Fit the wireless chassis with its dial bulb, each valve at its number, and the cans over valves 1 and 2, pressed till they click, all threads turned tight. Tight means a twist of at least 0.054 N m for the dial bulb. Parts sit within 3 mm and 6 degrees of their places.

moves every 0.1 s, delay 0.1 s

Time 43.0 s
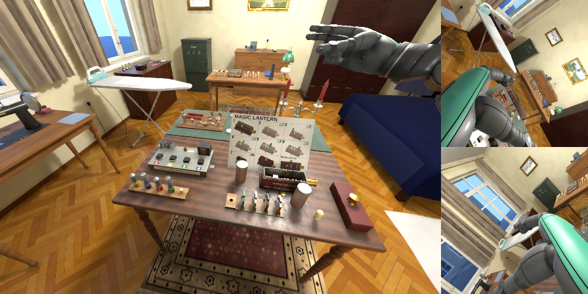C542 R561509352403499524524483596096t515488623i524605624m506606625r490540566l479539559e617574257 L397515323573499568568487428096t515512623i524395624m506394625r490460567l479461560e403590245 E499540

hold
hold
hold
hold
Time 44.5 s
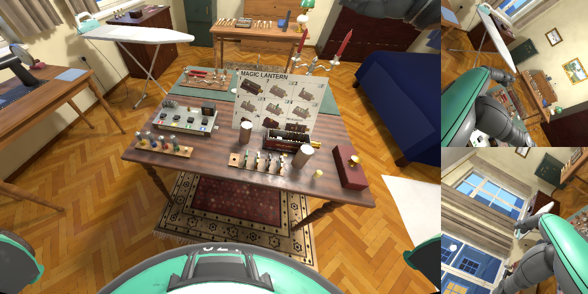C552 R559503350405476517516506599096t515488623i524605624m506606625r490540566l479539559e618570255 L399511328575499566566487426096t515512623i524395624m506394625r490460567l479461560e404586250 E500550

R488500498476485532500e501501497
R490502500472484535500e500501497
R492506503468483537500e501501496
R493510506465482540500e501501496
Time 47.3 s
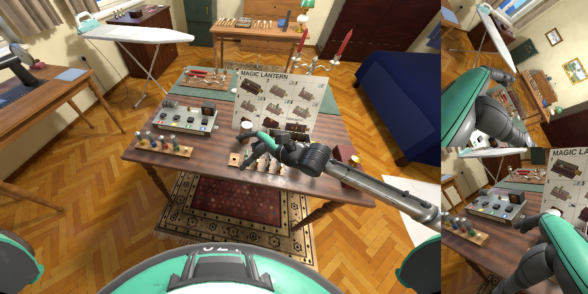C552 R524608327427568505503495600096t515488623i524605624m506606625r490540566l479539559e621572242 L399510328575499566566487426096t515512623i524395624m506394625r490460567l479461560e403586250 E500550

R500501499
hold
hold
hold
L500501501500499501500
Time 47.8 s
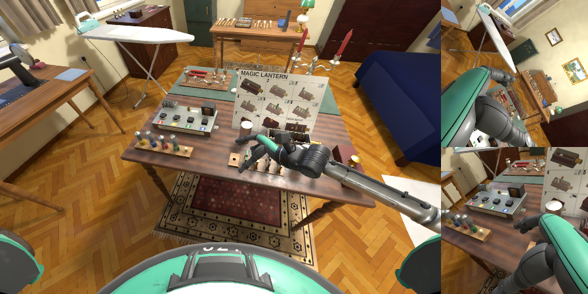C552 R523609326426567503504500600096t515488623i524605624m506606625r490540566l479539559e621572242 L399510327575499566566487426096t515512623i524395624m506394625r490460567l479461560e403586250 E500550

L501504506499498503500
L502509514497496507500
L504515522496493512500
L506522528495491517500e493498488
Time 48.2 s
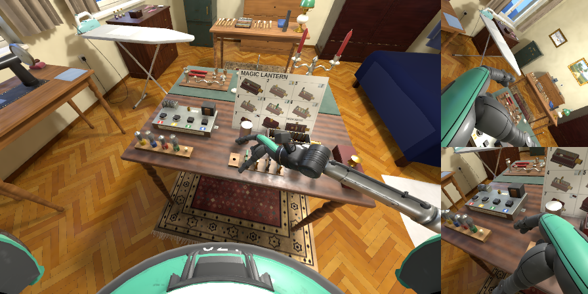C552 R523609326426567503504500600096t515488623i524605624m506606625r490540566l479539559e621572242 L400513332571507570570490429096t515512623i524395624m506394625r490460567l479461560e403586249 E500550

L508528531495490522500e491497485
L511534532495491527500e491496484
L516540532495492532500e491495483
L522545530496494536500e491494482
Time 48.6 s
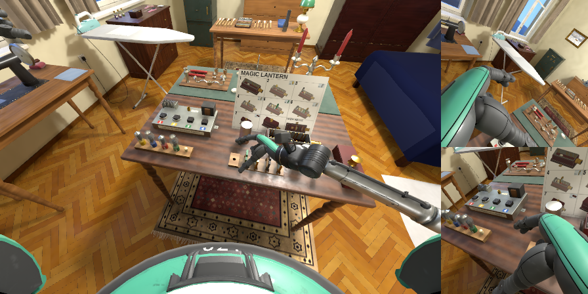C552 R523609326426567503504500600096t515488623i524605624m506606625r490540566l479539559e621572242 L403528346554535577578512439096t515512623i524395624m506394625r490460567l479461560e400585244 E500550

L528550525497498539500e491494482
L534553519497503541500e490493482
L541555511498507542500e490492482
L546556503499512541500e491491482
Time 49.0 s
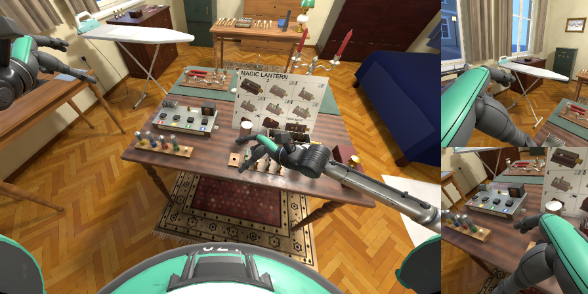C552 R523609326426567503504500600096t515488623i524605624m506606625r490540566l479539559e621572242 L415551355525562575559552438096t515512623i524395624m506394625r490460567l479461560e395582236 E500550

L550557495499515538500e491490483
L551556487500518535500e492490485
L549553481500519531500e493490486
L545548478500519526500e494491489
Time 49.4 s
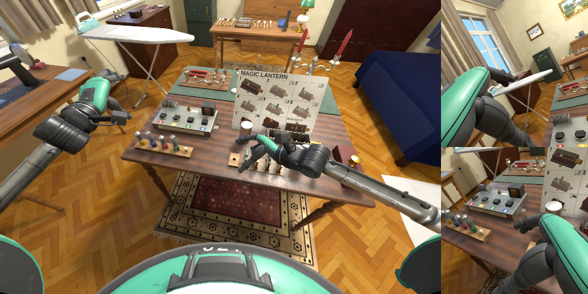C552 R523609326426567503504500600096t515488623i524605624m506606625r490540566l479539559e621572242 L436577351505570572507571430096t515512623i524395624m506394625r490460567l479461560e392578229 E500550

L539539477500517520500e494491491
L530532478499514515500e495492493
L521522483499511510500e496493495
L512512490500507506500e497496498
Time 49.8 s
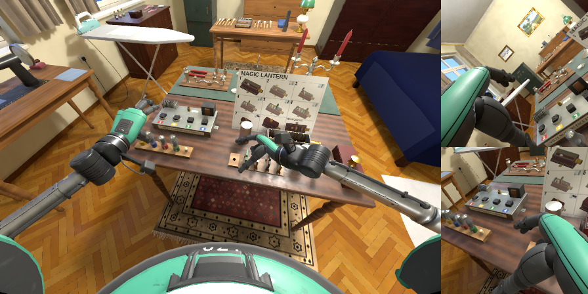C552 R523609326426567503504500600096t515488623i524605624m506606625r490540566l479539559e621572242 L451593341501571571471568433096t515512623i524395624m506394625r490460567l479461560e390575225 E500550

L504505496e498498500
Le499499500
hold
L500499500
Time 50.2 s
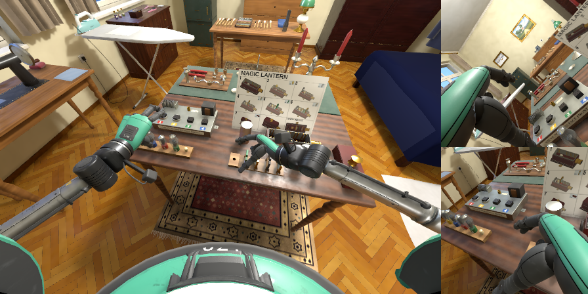C552 R523609326426567503504500600096t515488623i524605624m506606625r490540566l479539559e621572242 L453595339502570571466567434096t515512623i524395624m506394625r490460567l479461560e389574224 E500550

hold
B501505494
B504514483
L498500501 B507524471
B510533460
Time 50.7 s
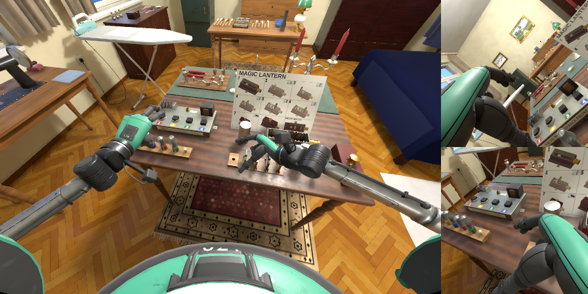C552 R523609326425567503504500600096t515488623i524605624m506606625r490540566l479539559e620572243 L452595340502570571466567434096t515512623i524395624m506394625r490460567l479461560e387574225 E500550

B513541450
B515548441
B517554433
B519558428
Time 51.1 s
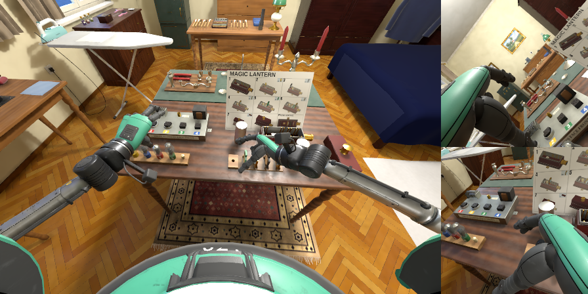C552 R523609326426567503504500600096t515488623i524605624m506606625r490540566l479539559e621572243 L453595340502570571466567434096t515512623i524395624m506394625r490460567l479461560e389574225 E500550

B521561424
B522562422
B521562422
B520561424
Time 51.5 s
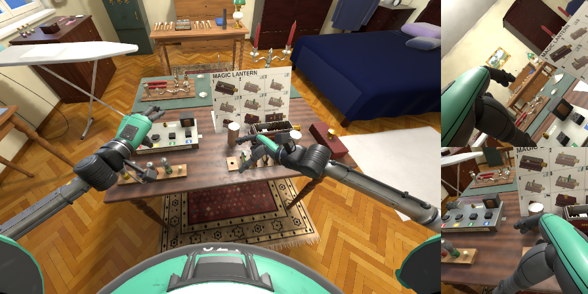C552 R523609326426567503504500600096t515488623i524605624m506606625r490540566l479539559e621572243 L453595340502570571466567434096t515512623i524395624m506394625r490460567l479461560e389574225 E500550

B519558428
B518553434
B517547440
B514540449
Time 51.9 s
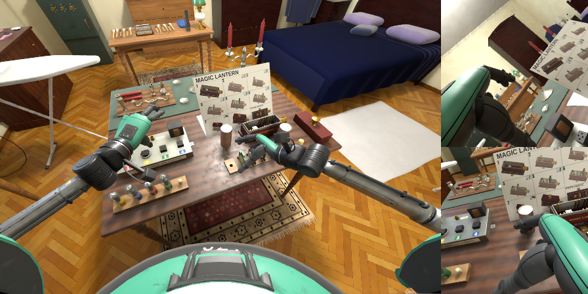C551 R522609327426567503504500600096t515488623i524605624m506606625r490540566l479539559e617573246 L451594341502570571466567435096t515512623i524395624m506394625r490460567l479461560e385574227 E500550

B510532461
B507524472
B503514484
hold
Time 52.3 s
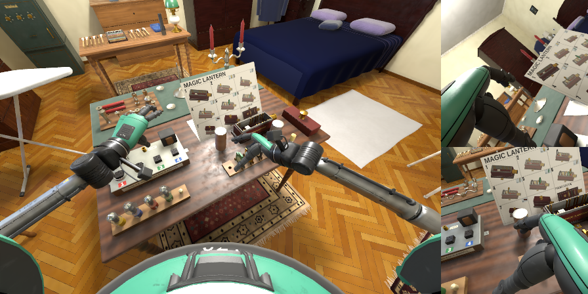C552 R519609328426567503503500600096t515488623i524605624m506606625r490540566l479539559e616576247 L449596342502571571467567434096t515512623i524395624m506394625r490460567l479461560e386573226 E500550

hold
hold
hold
hold
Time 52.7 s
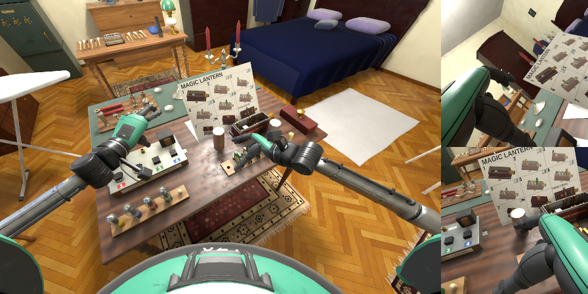C551 R518609329425567503504500600096t515488623i524605624m506606625r490540566l479539559e612576249 L448595343502570571466567434096t515512623i524395624m506394625r490460567l479461560e382574228 E500550

hold
hold
hold
hold
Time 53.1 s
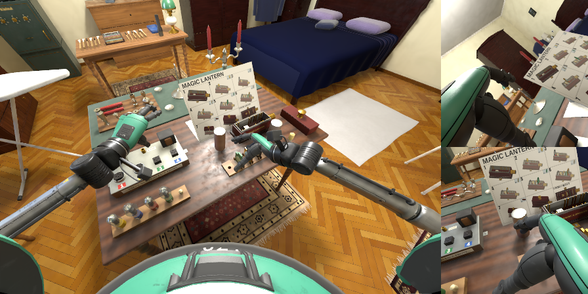C551 R519609329426567503504500600096t515488623i524605624m506606625r490540566l479539559e614576248 L448595342502570571466567434096t515512623i524395624m506394625r490460567l479461560e384574227 E500550

hold
R496501502t500504501i500493501m500496500 L502506494490507503500t500496501i500507501m500504500
Rt500510501i500487501m500490500 L508511486480514506500t500490501i500513501m500510500
Rt500511501i500486501m500488500 L510515483476517508500t500489501i500514501m500512500
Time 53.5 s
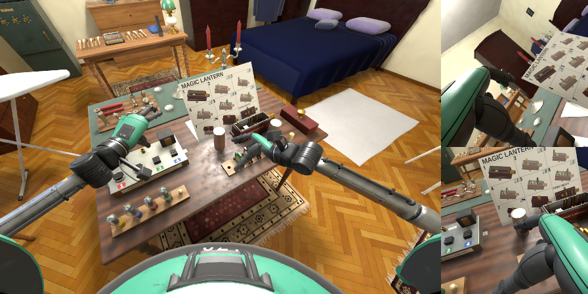C551 R518609329426567503504500600096t515489623i524604625m506606625r490540566l479539559e613576248 L449595341503574567463563432096t515511623i524396625m506395625r490460567l479461560e380569229 E500550

Rt500513500i500489500m500488500 L508515483477516508500t500487500i500511500m500512500
Rt500512500i500489500m500488500 L507513484478516508500t500488500i500511500m500512500
Rt500513500i500490500m500488500 L508513484480520508500t500487500i500510500m500512500
Rt500506500i500496500m500494500 L509513484482523508500t500494500i500504500m500506500
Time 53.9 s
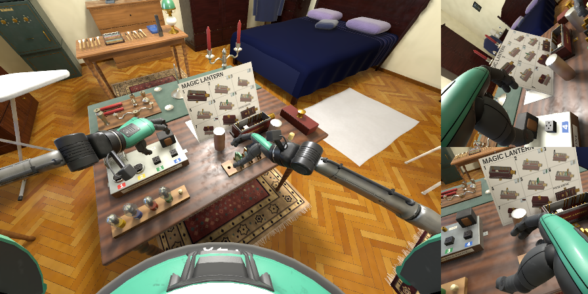C551 R518609328426567503504500600070t515504624i524587626m506590625r490540566l479539559e613576248 L452601333505592539441534427069t515496624i524413626m506410625r490460567l479461560e373547240 E500550

Rt500505500i500497500m500495500 L509513485484527508500t500495500i500503500m500505500
Rt500502500m500499500 L509512485487533508500t500498500m500501500l500500499
Rt500506500i500496500m500497500r500500498l500501499 L508511485491538507500t500494500i500504500m500503500r500500498l500500498
Rt500499500i500500499m500499500r500500499l500501500 L507510486494540505500t500501500i500500499m501500500r500500499l500500499
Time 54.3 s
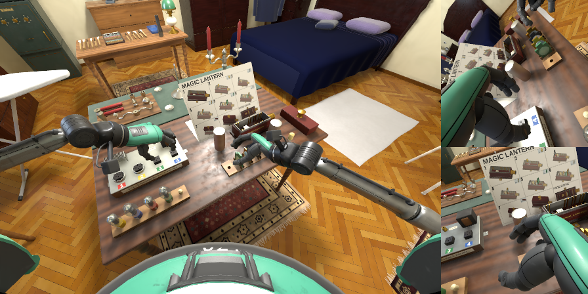C551 R518609328426567503504500600055t515512624i524581626m506582625r490540566l479539559e613576248 L456606325502599516414510450055t515488624i524419626m506418625r490460567l479461560e375552247 E500550

Rt500504500i500498500m500497500 L506510488496540504500t500496500i500502500m500503500
Rt500499500i500501500m500499500r500500501l500500501 L505510489496539504500t500501500i500499500m500501500r500500501l500500501
R499502502 L505511489496539503500
L505511489496539503500
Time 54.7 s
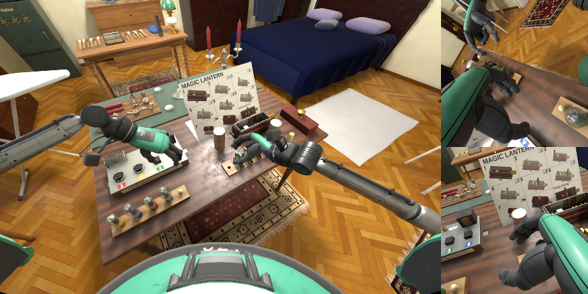C551 R518609328426567503504500600050t515515624i524579625m506580625r490540565l479539559e613576248 L459610319502600508400502506050t515485624i524421625m506420625r490460566l479461559e381561256 E500550

Ri500501500 L505511489496539503500
L505512491496539503500
L504516494497538502500e526509531
L501520497499536502500
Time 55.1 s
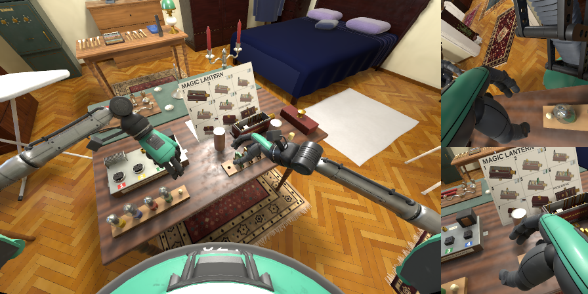C551 R518609328426567503504500600052t515513624i524580625m506580625r490540566l479539560e613576248 L462614313501600501420500560052t515487624i524420625m506420625r490460566l479461560e390568267 E500550

L499518500500528501500
L500510501500514500500
hold
hold
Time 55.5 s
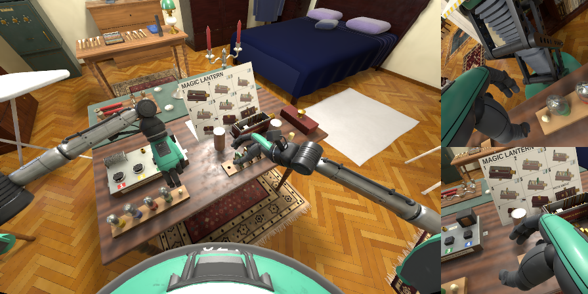C551 R518609328426567503504500600052t515513624i524580625m506580625r490540566l479539560e613576248 L463619312501600500449500586052t515487624i524420625m506420625r490460566l479461560e397570274 E500550

hold
hold
R499503503 L498503502
R498504504 L498504503
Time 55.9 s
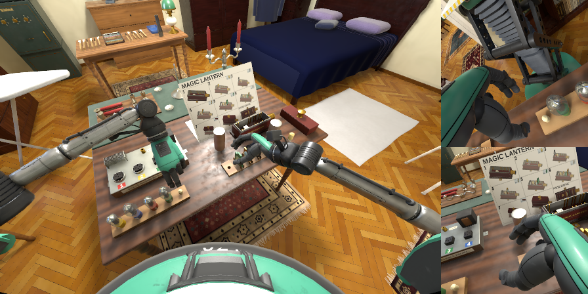C551 R518609328426567503504500600052t515513624i524580625m506580625r490540566l479539560e613576248 L463619312500600500449500586052t515487624i524420625m506420625r490460566l479461560e397570274 E500550

L498504503
hold
hold
L499516502t500498500i500502500m500502500
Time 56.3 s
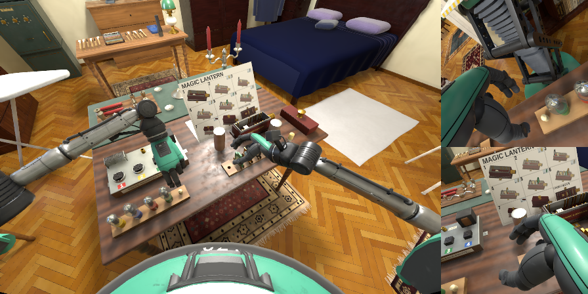C551 R518609329426567503504500600052t515513624i524580625m506580625r490540566l479539560e613577248 L462620312500600500449500586052t515487624i524420625m506420625r490460566l479461560e397570274 E500550

L499531502499500501500t500495500i500505500m500505500
L499537502m500505500
L499536502t500495500i500505500m500505500
L499536502t500496500i500505500m500505500
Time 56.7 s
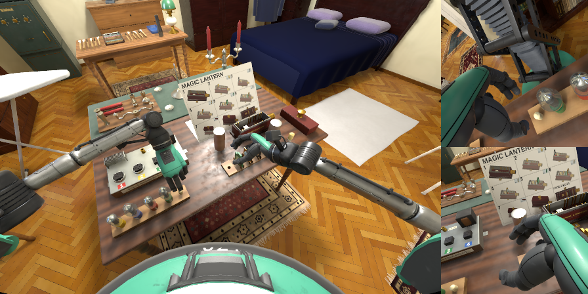C551 R518609329426567503504500600052t515513624i524580625m506580625r490540566l479539560e613577248 L462632312499600499449500586043t515482624i524425625m506424625r490460566l479461560e400573274 E500550

R498502502 L499535502t500496500m500505500
L499534501t500496500i500503500
L499531502t500496499i500502499m500502499r500500499
L500525502t500499500i500501500m501500500r500499500
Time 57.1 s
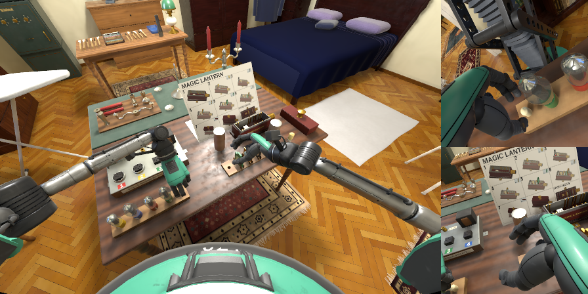C551 R518609329426567503504500600052t515513624i524580625m506580625r490540566l479539560e613577248 L462646312499600499449500586033t515478624i524429625m506430625r490460566l479461560e403578274 E500550

L499518502
L499510501t499500500
hold
Lm499500500
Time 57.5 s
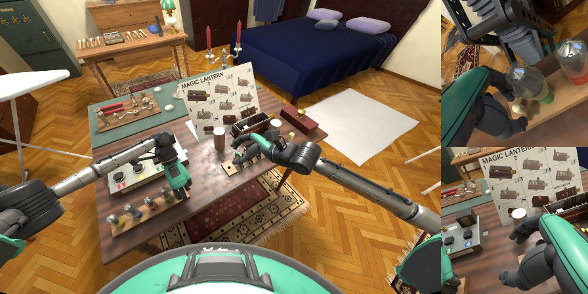C551 R518609329426567503504500600052t515513624i524580625m506580625r490540566l479539560e613577248 L462652312499600500449500586032t515477624i524430625m507429625r490459566l479461560e406580274 E500550

hold
Lt500498500i500503500m500503500
Lt500496500i500505500m500505500
Li500505500m500505500
Lt500497500i500505500m500505500
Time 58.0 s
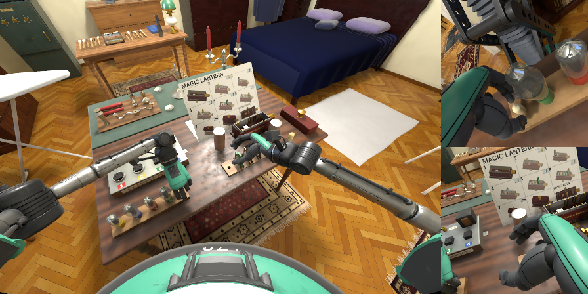C551 R518609329426567503504500600052t515513624i524580625m506580625r490540566l479539560e613577248 L462652312499600500449500586026t515474624i524433625m506433625r490459566l479461560e406580274 E500550

Lt500497500i500505500m500505500
Lt500497500i500505500m500505500
Lt500497500i500505500m500505500
Lt500497500i500505500m500505500
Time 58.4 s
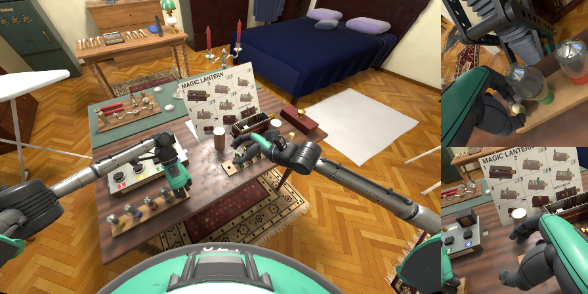C551 R518609329426567503504500600052t515513624i524580625m506580625r490540566l479539560e613577248 L462652312499600500449500586016t515470624i524439626m506439625r490459566l479461560e406580274 E500550

Lt500496500i500506500m500505500
Lt500496500i500506500m500506500
Lt500501500i500506499m500500499
Lt500497499i500501499m500503498
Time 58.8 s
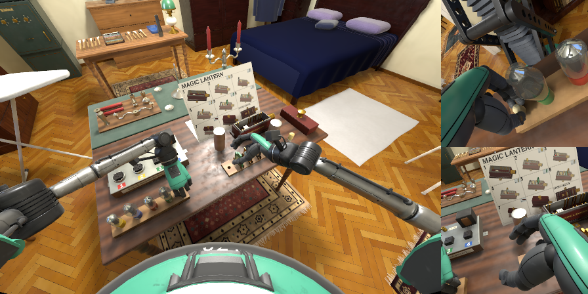C551 R518609329426567503504500600052t515513624i524580625m506580625r490540566l479539560e613577248 L462652312499600500449500586009t515468625i524446626m506443626r490459566l479461560e406580274 E500550

Lt501492498i499502499m500504498r500500498l500500498
Lt501490497i499501499r500500497l501500497
hold
L499497502t500492498i499503499m499506498r500500497l501499497
